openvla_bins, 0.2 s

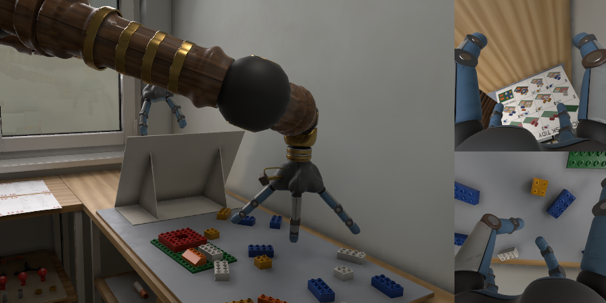R 164 195 1074, -4 98 17, 15 -17 97, 39, tips 0 -30 179, 146 0 157, 0 29 179, -146 0 158. L -256 -98 1745, 18 98 3, 59 -14 80, 195, tips 0 110 179, 110 0 179, 0 -110 179, -110 0 179. Base. Camera 469, 2 -98 -18

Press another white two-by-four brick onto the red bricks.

174 130 133 128 161 135 52 128 128 128 128 128 128 128 128 128 128 128 128 128 128 128 128 128 128 255 128 128 128 128 128 128 128 128 128 128 128 128 128 128 128
